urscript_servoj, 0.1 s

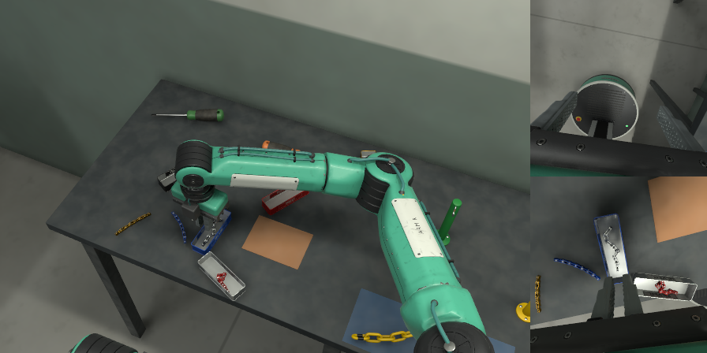R joints 66 60 -60 90 78 -99 121, 613 -452 90, 1 0 -100, -100 9 -1, 12. L joints 80 10 -64 101 85 -115 88, 500 -33 212, 0 0 -100, 0 -100 0, 110. Torso joints 544. Camera 216 88 1115, 25 -55 -80, -91 -40 -1
servoj([1.1519, 1.0554, -1.0387, 1.5729, 1.3561, -1.7208, 2.1039]) # right
rq_move(226) # right
servoj([1.4022, 0.1764, -1.1188, 1.7691, 1.4773, -2.0143, 1.5326]) # left
rq_move(0) # left
set_torso([0.544])

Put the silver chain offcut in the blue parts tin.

servoj([1.2216, 1.0810, -1.0305, 1.6289, 1.4089, -1.8007, 2.1427]) # right
